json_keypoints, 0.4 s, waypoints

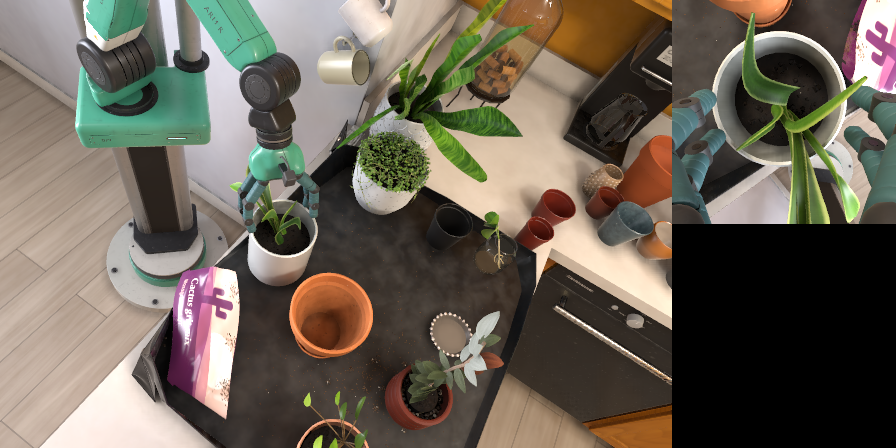R 483 287 181, 38 9 -92, 15 -99 -3, 103, tips 18 -60 146, 18 60 147, -18 60 147, -18 -60 147. Camera 916 149 891, -47 28 -84, 21 96 20
{"arm": {"points": [436.3, 276.1, 291.2, 473.3, 347.9, 183.1, 491.7, 226.0, 178.9], "thumb": [18.4, -59.7, 146.4], "index": [18.4, 59.7, 146.7], "middle": [-18.4, 59.7, 146.7], "ring": [-18.4, -59.7, 146.7]}}

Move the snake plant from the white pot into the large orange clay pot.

{"arm": {"points": [436.5, 276.0, 291.7, 475.7, 330.2, 182.8, 489.0, 243.4, 179.8], "thumb": [18.4, -37.5, 148.0], "index": [18.4, 45.0, 148.1], "middle": [-18.4, 45.0, 148.1], "ring": [-18.4, -45.0, 148.1]}}
